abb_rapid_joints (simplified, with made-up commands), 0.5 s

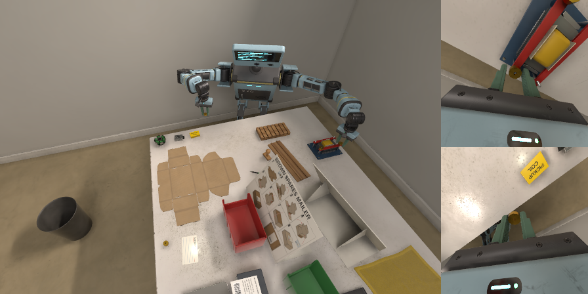R joints 147 58 -93 104 -75 101 -133, 501 -317 157, 1 1 -100, 0 -100 -1, 25. L joints 143 59 -108 52 99 -92 -54, 580 592 80, 0 0 -100, -72 -69 0, 32. Torso joints 265. Base. Camera 1603 19 1107, -64 -14 -75, -17 98 -3
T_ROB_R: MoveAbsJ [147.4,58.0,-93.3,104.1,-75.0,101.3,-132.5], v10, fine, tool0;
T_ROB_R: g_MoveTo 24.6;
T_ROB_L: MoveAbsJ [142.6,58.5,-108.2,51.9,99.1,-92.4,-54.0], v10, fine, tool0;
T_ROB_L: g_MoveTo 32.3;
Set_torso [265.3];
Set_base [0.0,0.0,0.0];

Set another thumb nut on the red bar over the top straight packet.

T_ROB_R: g_MoveTo 0.1;
T_ROB_L: MoveAbsJ [142.8,58.5,-108.6,52.2,99.2,-92.3,11.6], v10, fine, tool0;
